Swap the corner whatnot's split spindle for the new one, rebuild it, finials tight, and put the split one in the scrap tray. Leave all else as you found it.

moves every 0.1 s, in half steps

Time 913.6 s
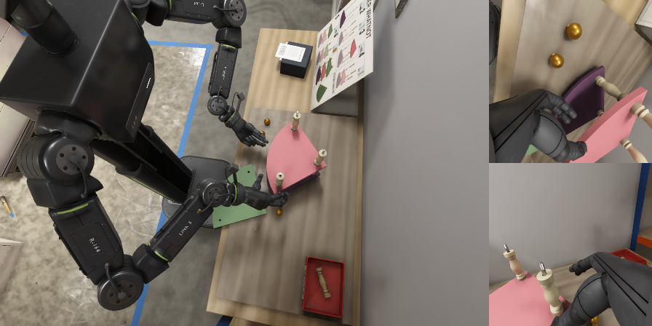C570 R509687298551566556575499434081t512491604i519585606m505589605r492534555l482533550e417655235 L503704345580490441491401504036t512485604i520436606m505436605r492466555l482467550e476647431

R435528499425458498500t500514501i500491500m500488500 L493510510452454545500t500503500i500497500m500497500
R415538499402446499500t500512500m500488500 L492512515438440559500
R399546502385438499500t500512500i500494499m500488500 L492514517426428569500
R392550501380434501500t500512500i500491499m500488500e492480486 L495514518421422572500
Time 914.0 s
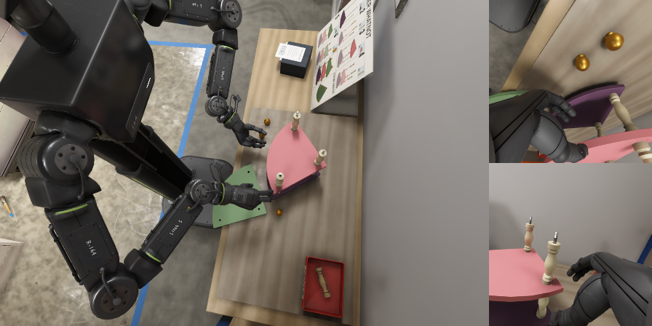C570 R499692297542584536587476456057t513506605i520575606m505575605r492534555l482533550e415650231 L503706348593499463510405528042t512488604i520433605m505433605r492466555l482467550e472651433

R390554502378432501500t500505500i500490500m500495500e495488491 L497512518419418575500
R390556502376430504500t500504500i500496500m500495500 L497512519419416575500
R388560502375430506500t500502500i500495500m500497500 L499512519421414572500e470512519
R387560503375430506500t500503500i500499500l500500499e473528516 L500512521424412571500
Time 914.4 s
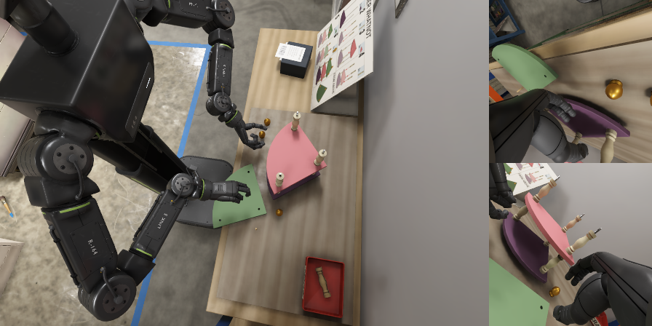C570 R480703295537591482592467520039t513514605i520566606m505565605r492534555l482533550e414650230 L502710352593536505519440578042t512488604i520433606m505433605r492466555l482467550e466654436

R386560501376430508500t500501500i500498500e443542526 L502510522426410569500
R384562500376430508500t500503500i500498500m500498500e414550535 L505512524428408568500
R383564498376430508500t500500499m500499500e393548541 L505512526428406568500
R382566496376430510500t500500499i500499500e382540546 L508512527430404568500
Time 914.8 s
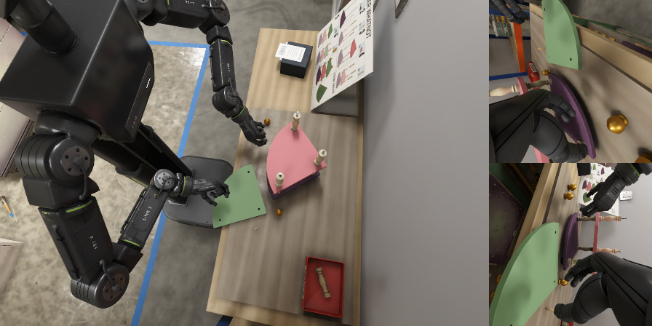C570 R464711294547570447578495562035t513516605i520564605m505563605r492534555l482533550e403657235 L502713356569569523493475597042t512488604i520433606m505433605r492466555l482467550e461656439

R382566494376430510500t500499500e376528547 L508514527434402567500
R384566493375430512500e379518551 L508514527437402563500
R397564496375430514500e405516547 L506516527443410557500
R420562504376430516500e431518551 L505512526451422549500
